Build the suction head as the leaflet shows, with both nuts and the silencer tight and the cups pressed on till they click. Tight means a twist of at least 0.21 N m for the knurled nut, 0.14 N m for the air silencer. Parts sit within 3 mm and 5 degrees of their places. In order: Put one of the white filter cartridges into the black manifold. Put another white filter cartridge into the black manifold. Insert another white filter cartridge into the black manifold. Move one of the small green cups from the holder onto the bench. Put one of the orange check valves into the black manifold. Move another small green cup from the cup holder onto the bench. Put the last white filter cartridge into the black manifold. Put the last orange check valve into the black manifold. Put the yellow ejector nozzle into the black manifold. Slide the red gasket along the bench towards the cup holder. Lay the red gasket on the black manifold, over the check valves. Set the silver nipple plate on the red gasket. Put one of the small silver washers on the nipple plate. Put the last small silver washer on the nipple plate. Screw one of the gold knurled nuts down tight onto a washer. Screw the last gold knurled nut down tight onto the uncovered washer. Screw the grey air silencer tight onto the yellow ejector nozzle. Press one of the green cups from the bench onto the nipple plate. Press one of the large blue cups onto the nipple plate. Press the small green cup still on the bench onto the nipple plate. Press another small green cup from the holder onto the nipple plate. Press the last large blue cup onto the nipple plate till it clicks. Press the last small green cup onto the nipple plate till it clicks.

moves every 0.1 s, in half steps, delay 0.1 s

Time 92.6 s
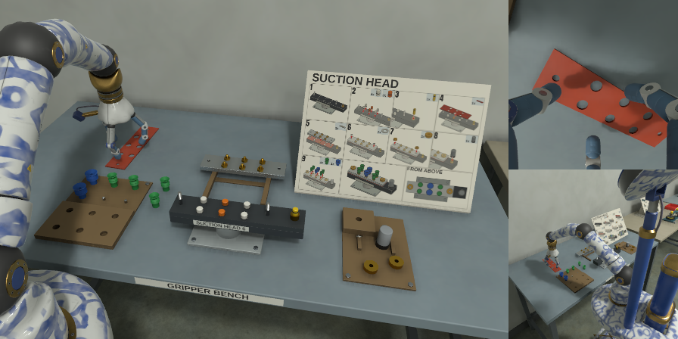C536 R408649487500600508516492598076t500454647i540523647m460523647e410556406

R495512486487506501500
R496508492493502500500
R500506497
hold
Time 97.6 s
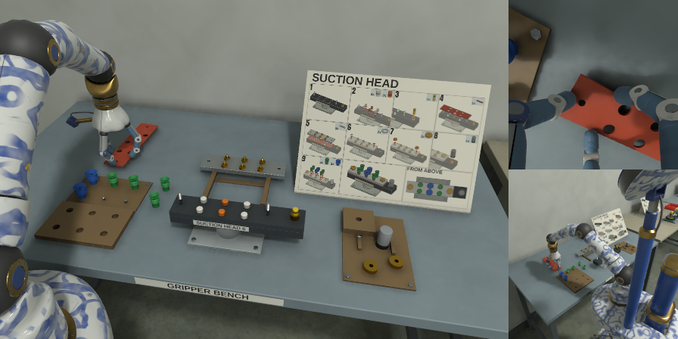C536 R406651479499600500522500597051t500471645i531516646m468516646e409555405

R555448461500474500500
R572454449500466500500
R581460443498460499500
R586464439498456499500
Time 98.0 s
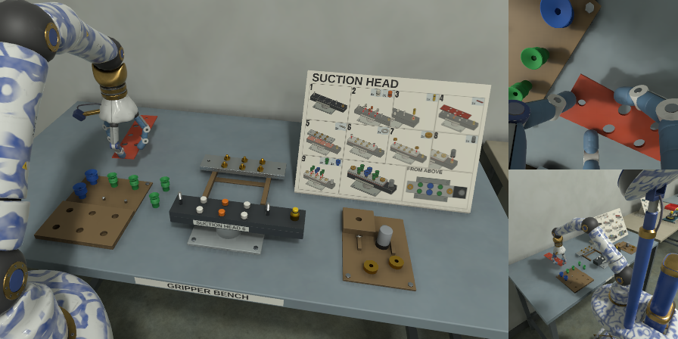C536 R417641472499600501504499600051t500471645i531516646m468516646e415545397

R588470438498454499500
R588474438499454502500
R588478438499454502500
R589480439498454499500
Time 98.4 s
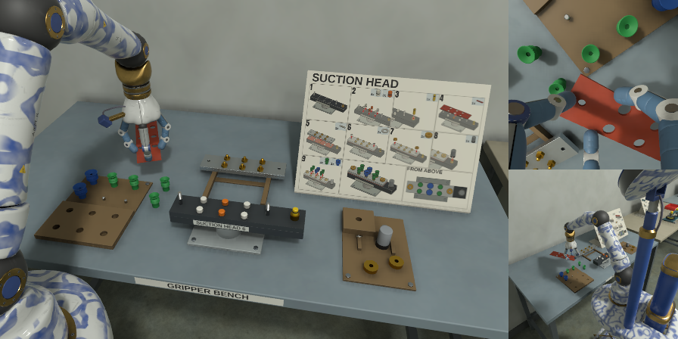C536 R435634458499600501470499595051t500471645i531516646m468516646e424536385

R590480437498454499500
R590482437498454499500
R590484437500454500500
R588486438500456500500
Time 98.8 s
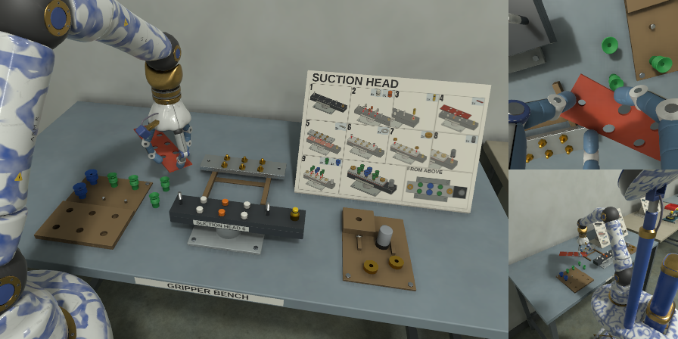C536 R455630445500600501440499580051t500471645i531515646m468516646e431531375

R590488437498456499500
R590490437498454499500
R590490437498454499500
R588492438500456500500
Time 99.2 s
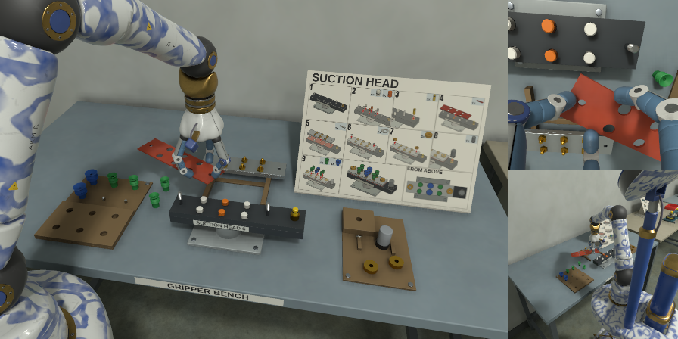C536 R472628432500600500419500559051t500471645i531515646m468515646e438529367

R589494439500460500500
R585498441498464499500
R572502449498472499500
R557504460500480500500
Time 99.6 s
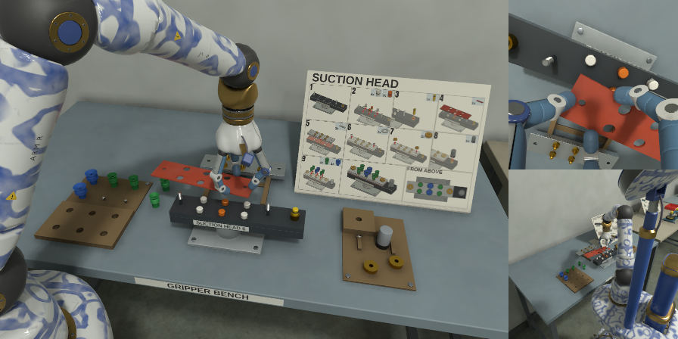C536 R493626417500600500404500528051t500471645i531515646m468515646e444530361

R537506473500488500500
R522508484
R510506493
R505502496
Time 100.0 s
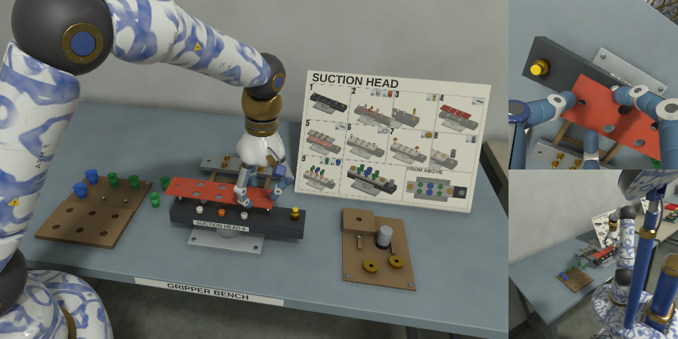C536 R502628411500600500402500518051t500471645i531515646m468515646e448531359

hold
R500500500
R500500500500498500500
hold
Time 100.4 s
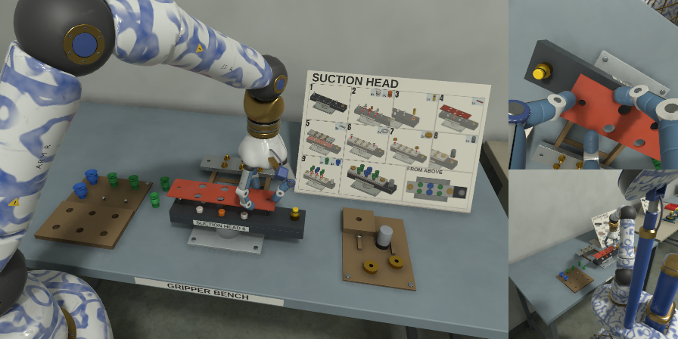C536 R503628410500600500402500518051t500471645i531515646m468515646e449532359

R500500500500500500500
hold
R500504503498498499500
R500506503
R502508501
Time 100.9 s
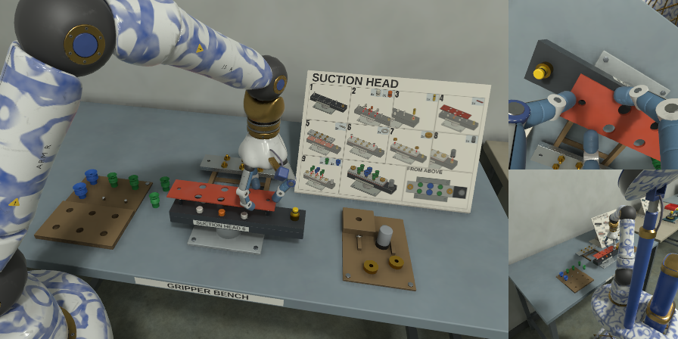C536 R503628410500600500401500517051t500471645i531515646m468515646e449532360

R500510500
R500510500
R500510500
R500510500
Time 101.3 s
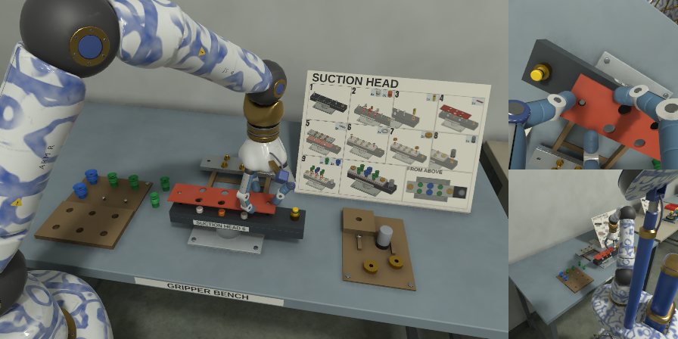C536 R503631411501600499401501516051t500471645i531515646m468515646e450532360

R500510500
R500510500
R500510500
R500510500
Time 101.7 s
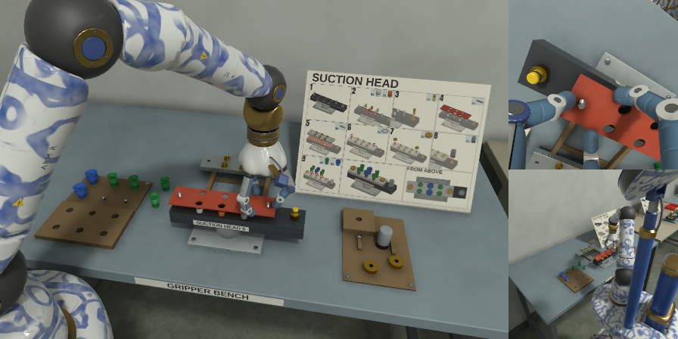C536 R503633411501600499401501516051t500471645i531515646m468515646e450533361

R499510502
R499512502
R500512500
R500510500
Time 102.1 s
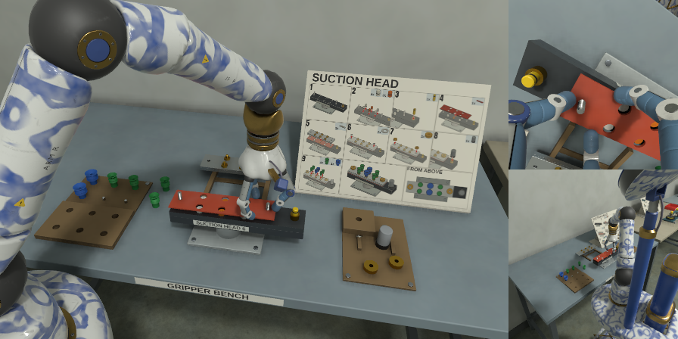C536 R503635411501600499401501516051t500471645i531515646m468515646e451534361

R500510500
R500510500
R500510500
hold
